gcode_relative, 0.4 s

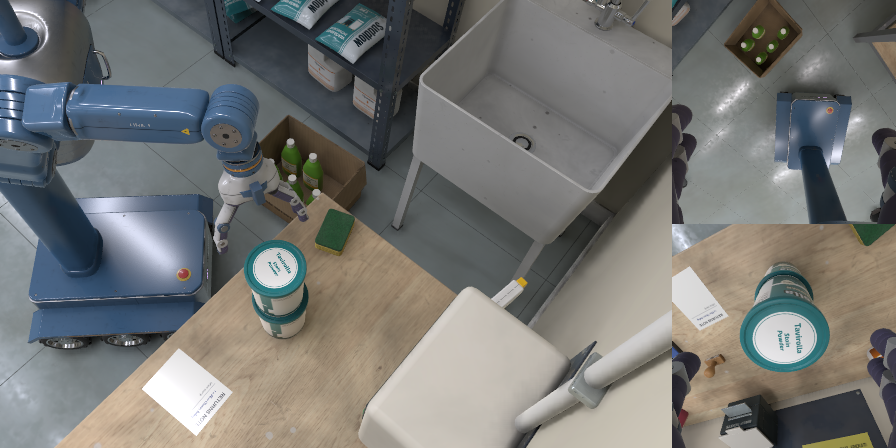R 550 -451 339, 10 -20 -97, 90 43 0, 125, tips 0 -72 145, 12 70 147, -12 71 146. L 547 225 321, 0 0 -100, 0 -100 0, 126, tips 0 75 145, 12 -74 147, -12 -74 147. Camera 613 -935 1223, 6 48 -88, 100 -7 3

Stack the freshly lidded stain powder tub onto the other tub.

M2
